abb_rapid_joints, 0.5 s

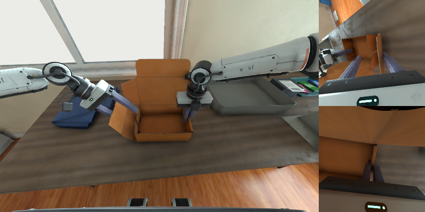R joints 113 27 -125 100 -73 63 -119, 459 -136 843, 1 0 -100, 3 -100 0, 9. L joints 104 60 -112 108 -55 52 -146, 443 139 907, 3 -63 -78, -2 78 -63, 84. Torso joints 308. Base. Head 0 47. Camera 149 0 1277, 68 0 -73, 0 -100 0
T_ROB_R: MoveAbsJ [112.5,27.0,-125.5,99.9,-72.8,63.2,-119.0], vmax, fine, tool0;
T_ROB_R: g_MoveTo 8.8;
T_ROB_L: MoveAbsJ [103.8,59.9,-111.6,107.7,-54.7,52.0,-145.6], vmax, fine, tool0;
T_ROB_L: g_MoveTo 84.3;
Set_torso [307.7];
Set_base [0.0,0.0,0.0];
Set_head [-0.1,47.0];

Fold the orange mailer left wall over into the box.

T_ROB_R: MoveAbsJ [111.9,26.7,-125.6,99.5,-72.7,62.9,-119.3], vmax, fine, tool0;
T_ROB_R: g_MoveTo 0.0;
T_ROB_L: MoveAbsJ [112.4,42.2,-114.5,106.8,-61.3,54.3,-124.8], vmax, fine, tool0;
T_ROB_L: g_MoveTo 80.2;
Set_base [0.1,0.0,0.0];
Set_head [-0.2,46.8];
